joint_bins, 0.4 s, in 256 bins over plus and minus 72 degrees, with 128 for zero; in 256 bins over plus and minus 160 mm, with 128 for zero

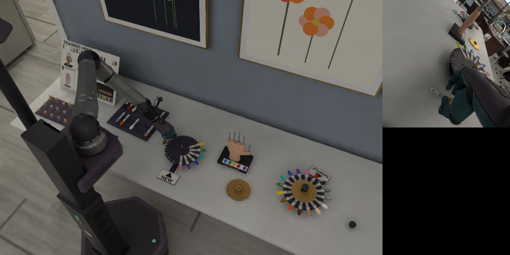R joints -40 81 -37 103 12 15 100, 455 -70 17, 0 0 -100, 8 -100 0, 6, tips 17 32 107, 18 62 108, 6 43 74, -10 41 66, -21 39 59. Torso joints 813. Base. Camera -384 -880 1501, 50 39 -78, 57 -82 -4

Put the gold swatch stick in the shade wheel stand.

129 132 129 125 129 128 129 15 128 128 128 128 128 128 128 128 128 128 128 128 128 128 128 128 128 128 128
